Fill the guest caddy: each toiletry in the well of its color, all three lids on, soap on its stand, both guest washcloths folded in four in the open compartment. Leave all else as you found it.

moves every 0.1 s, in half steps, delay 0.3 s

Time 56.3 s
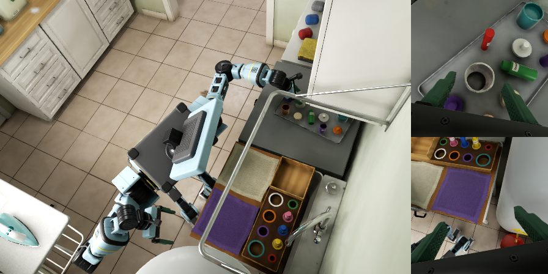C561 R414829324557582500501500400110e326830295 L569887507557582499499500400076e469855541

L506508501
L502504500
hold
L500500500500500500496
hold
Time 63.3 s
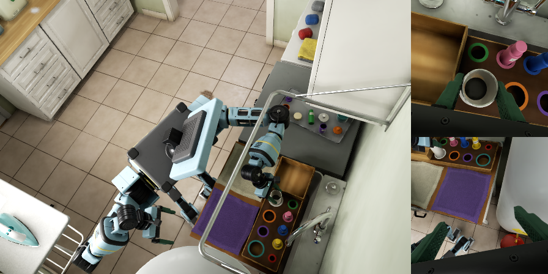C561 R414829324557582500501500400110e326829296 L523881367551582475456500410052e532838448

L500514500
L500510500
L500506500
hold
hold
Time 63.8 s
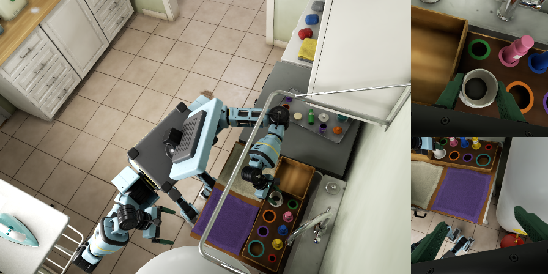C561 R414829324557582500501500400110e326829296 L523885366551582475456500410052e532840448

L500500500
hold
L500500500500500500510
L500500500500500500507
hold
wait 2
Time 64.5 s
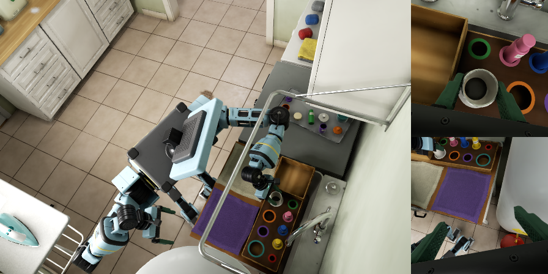C561 R414829324557582500501500400110e326829296 L523886366551582475456500410060e532841448

L496492502
L493484505e498482500
L489472507
L485466506
L483464508
L485464506
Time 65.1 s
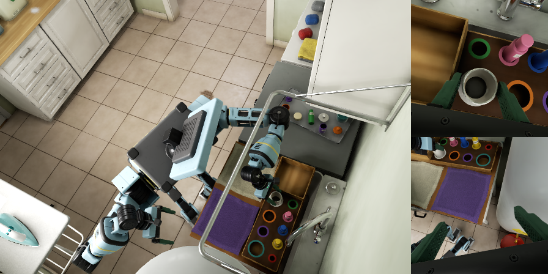C561 R414829324557582500501500400110e326829296 L523884367551582475456500410059e532839448

L489470505
L492480503
L496492504
hold
hold
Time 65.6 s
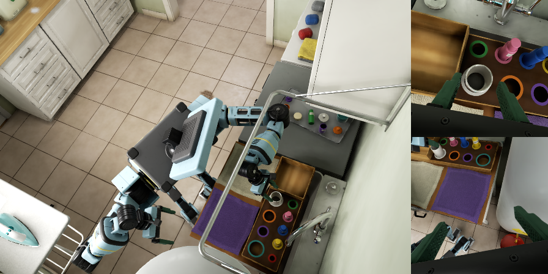C561 R414829324557582500501500400110e325829296 L519875369551582475456500410059e532834448

hold
L505498511500498500500
L511496523500496500497
L518492540500496500500
L522490555500494500500
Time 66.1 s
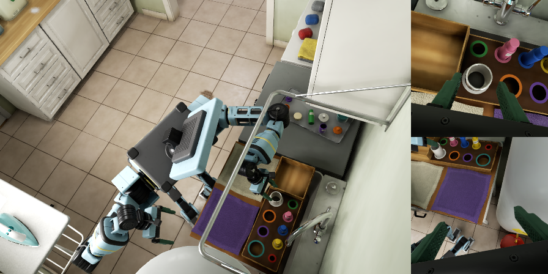C561 R414829324557582500501500400110e325829296 L518874369551582475456500410059e532834448

L528488570500492500500e502494575
L535488582500490500500
L538488591500490500500
L539486595500490500496
L541488597502488500500
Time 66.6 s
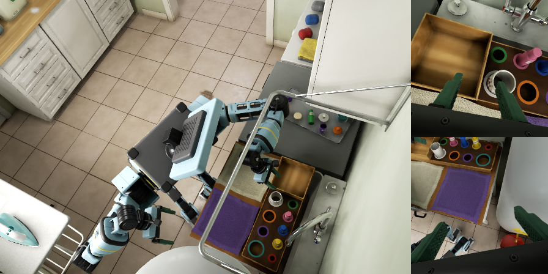C561 R414829324557582501501500400110e325829296 L524872384553582478461500408056e533833461

L541490597502488500500
L541494595500490500500
L541496595500490500500
L541500595502488500500
L541502595500488500496
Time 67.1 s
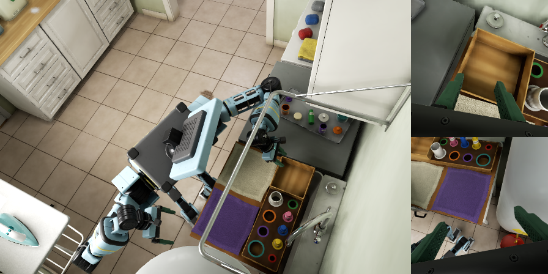C561 R414829324557582501501500400110e326829296 L534869408554582483470500405052e528836489

L543504596500488500500
L543506598500488500500
L543508596500488500500e436522567
L543510596502488498500e437524557
Re502500498 L543510596502488498500e438522549
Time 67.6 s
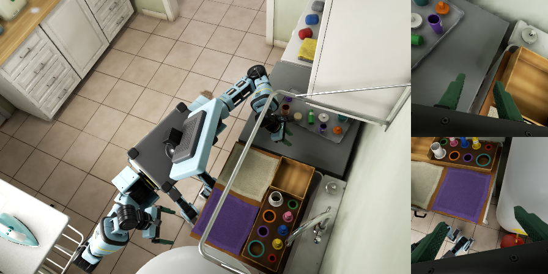C561 R414829324557582501501500400110e326829296 L545869434555582488480500402048e513842515

L543508596500490500497e441518544
L544510594500490500500e444514536
L544514594500488500500e453512527
L548514592500486500500e462510520
L550516592500486500500e470506515
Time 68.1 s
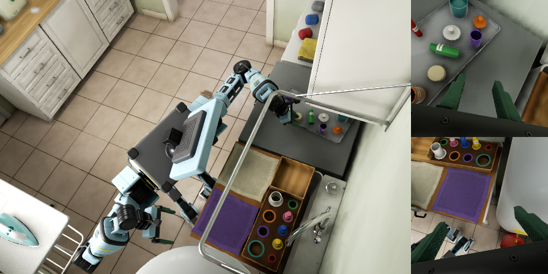C561 R414829324558582500501500400110e326829295 L557871460557582494490500401044e495847530

L552516588500488498500e477506509
L555520585502490498500e487502507
Re496496504 L558522577500492500500e498500502
L557524569500492500500e506498497
L550522556500492498500e509502495
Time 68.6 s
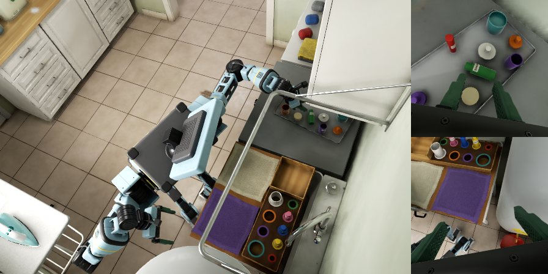C561 R414829324557582501501500400110e326829295 L570875485557582500502499400045e485850536

L541520543502492498500
L531514530500494500500
L520508520
L509504511500498500500
hold
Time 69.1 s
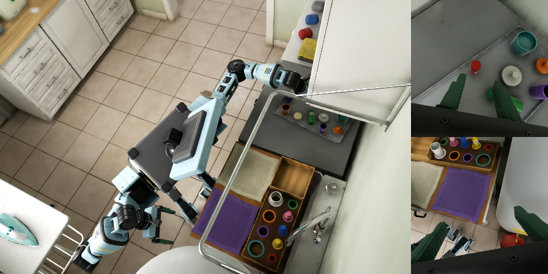C561 R414829324557582500501500400110e325829296 L585882504557582505510500400045e486850535

hold
hold
L500500500
L504504500
L508514501
L514524502
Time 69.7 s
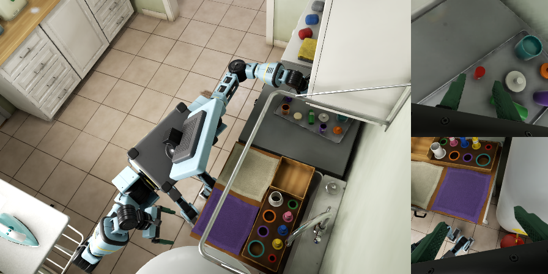C561 R414829324557582500501500400110e325829296 L587882506557582506511499401045e487850535

L520534502
L524538501
L524540503
L522536502
L516526502
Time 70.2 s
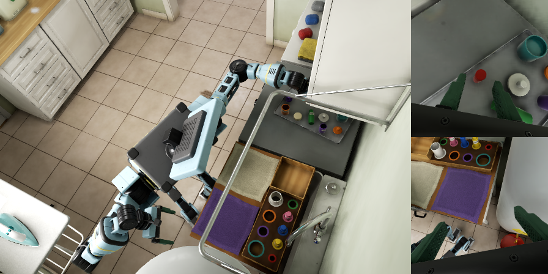C561 R414829324557582500501500400110e325829296 L590887506556582506511500401045e489849534

L510516501
hold
hold
L500500500502502500497
hold
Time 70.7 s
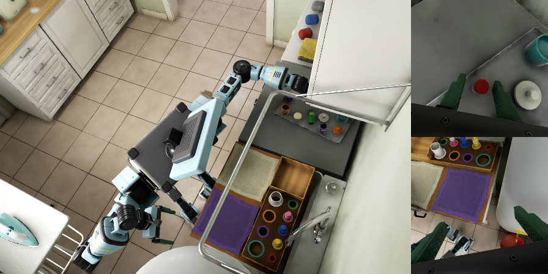C561 R414829324557582500501500400110e325829296 L595896507557582506511499401045e492849532

L500500500500500500500
hold
L498500500500500500497
hold
L500500500500500500497
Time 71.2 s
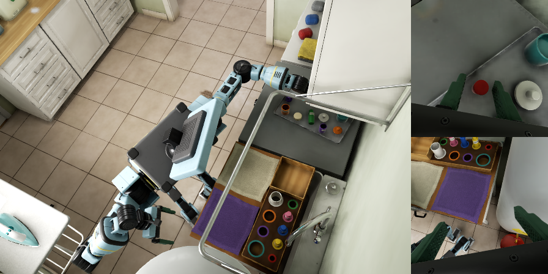C561 R414829324557582500501500400110e325829296 L595896506556582506510500401041e493848532

hold
L500500500500500500497
hold
L500500500500500500497
hold
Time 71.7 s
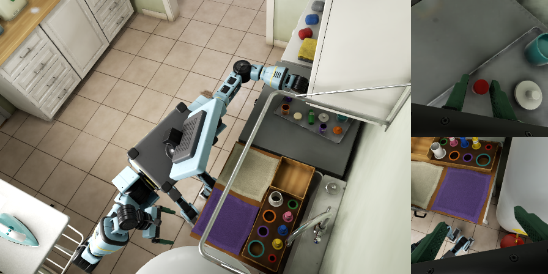C561 R414829324557582500501500400110e325829296 L595896506557582506510500401035e492848532

L500500500500500500497
hold
L500500500500500500497
hold
L500500500500500500497
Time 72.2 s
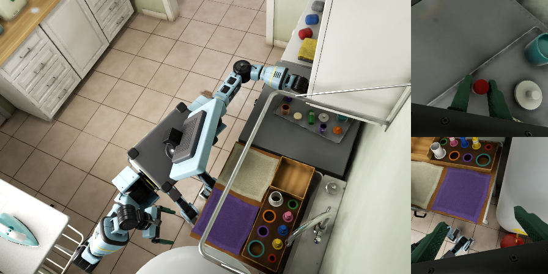C561 R414829324557582500501500400110e325829296 L595896506557582506510500401026e492848532

hold
L500500500500500500497
hold
L500500500500500500497
hold
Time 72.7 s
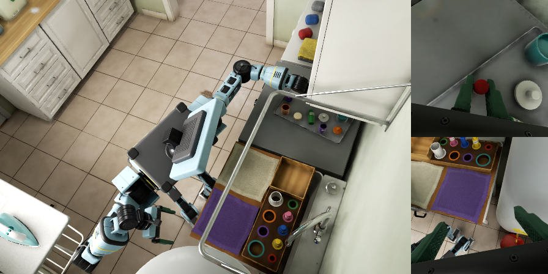C561 R414829324557582500501500400110e325829296 L595896506557582506510500401020e492848532

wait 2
L500488500
L500472500e498506500
L500454500
L498440496
L484434480500502500500
L470434460500504500500
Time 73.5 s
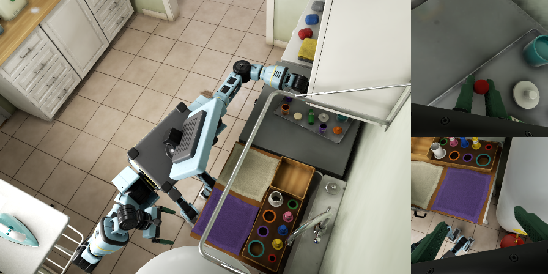C561 R414829324557582500501500400110e325829296 L595893506557582506510500401018e492849532

L454450442500506500500e492504503
L442466425500510500500e489506507
L437476420500512500500e491502505
L435480418500512500500e496504502
L435482416498510500500
